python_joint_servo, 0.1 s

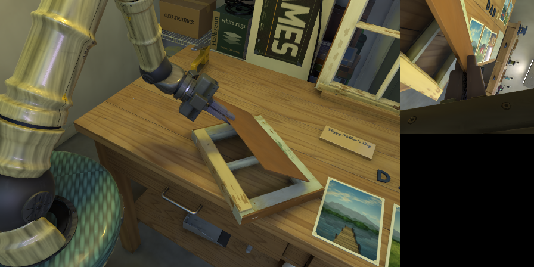R joints -48 36 4 124 88 -60 47, 491 224 158, 78 -39 -49, 57 10 82, 3. Torso joints 705. Camera 252 -325 632, 21 71 -67, 97 -24 5
arm.servo_j([-0.832, 0.635, 0.061, 2.156, 1.543, -1.047, 0.817])
arm.gripper.move(0.003)
torso.move(0.705)

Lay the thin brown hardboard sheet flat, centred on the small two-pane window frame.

arm.servo_j([-0.822, 0.657, 0.052, 2.142, 1.532, -1.047, 0.827])
arm.gripper.move(0.000)
